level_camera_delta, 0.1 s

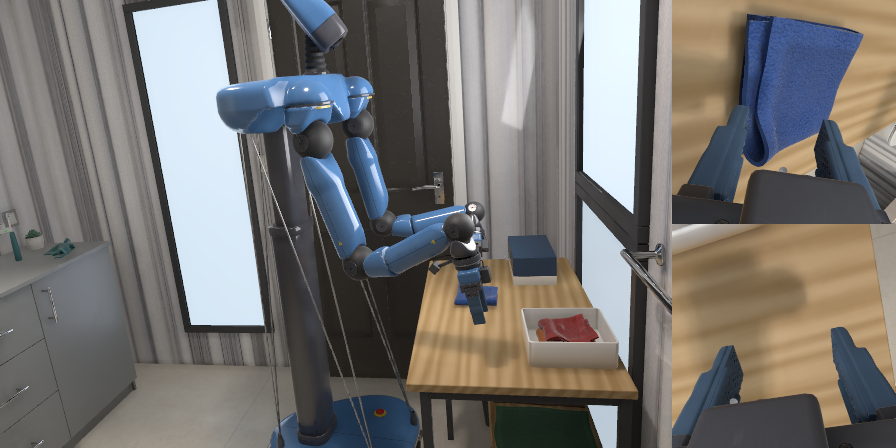R 300 585 1243, 17 98 -11, -33 -5 -94, 68. L 393 646 1681, -17 76 -63, -22 -65 -73, 51. Base. Camera 712, -3 25 97, 99 11 0

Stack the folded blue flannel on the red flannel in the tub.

R500500500 L496496525508507491497 B500500500
